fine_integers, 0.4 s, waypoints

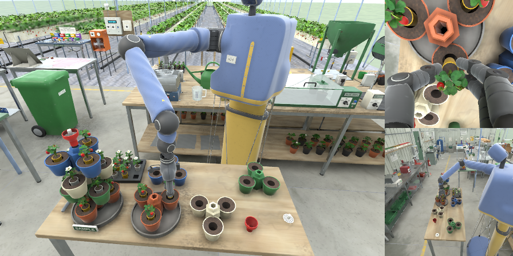R 812 -5 149, 0 0 -100, -72 -69 0, 24, tips 0 -24 177, 15 22 178, -15 22 179. Base. Camera 1280 431 895, -70 -47 -54, -56 83 1
81155,-523,14909,28874,-12316,-4,2367,0,-2370,17653,1517,2244,17832,-1517,2249,17851,0,0,0

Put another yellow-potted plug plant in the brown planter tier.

81216,-658,12069,28830,-12441,49,977,0,-1744,17474,1517,1756,17707,-1517,1773,17669,4,0,1
